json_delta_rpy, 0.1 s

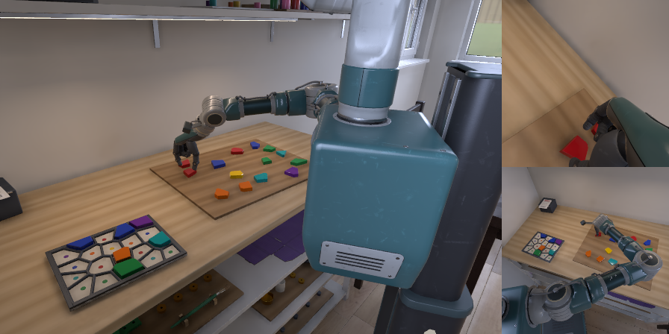R 545 -411 50, 1 -1 -100, 97 -25 1, 29, tips 15 16 124, 15 77 125, 6 43 74, -10 40 66, -22 39 60. Base. Camera 87 480 503, 23 -88 -42, -96 -27 2

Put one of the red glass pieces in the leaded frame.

{"arm": {"position": {"x": -0.2, "y": -2.2, "z": -6.2}, "rotation": {"roll": 0.3, "pitch": -0.1, "yaw": 0.0}, "grip": 0.25, "thumb": {"thumb_x": 0.1, "thumb_y": 2.6, "thumb_z": 0.0}, "index": {"index_x": 0.0, "index_y": -2.6, "index_z": 0.0}}}
